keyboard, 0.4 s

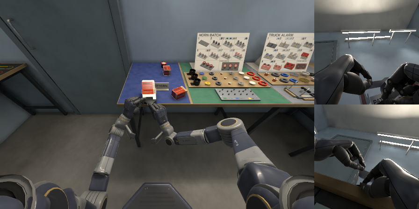R -44 465 443, -56 0 83, 0 -100 0, 0, tips 15 42 124, 17 52 125, 7 44 65, -10 41 57, -21 40 52. L -76 411 441, 67 0 74, 0 100 0, 0, tips 16 -40 124, 19 -51 125, 7 -45 62, -10 -43 56, -22 -42 51. Base. Head 0 46. Camera 468, 0 72 70, 100 0 0

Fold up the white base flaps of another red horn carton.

R> middle 0 1 -2 ring -1 2 -2 little -1 2 -2 L> d2 thumb 1 0 0
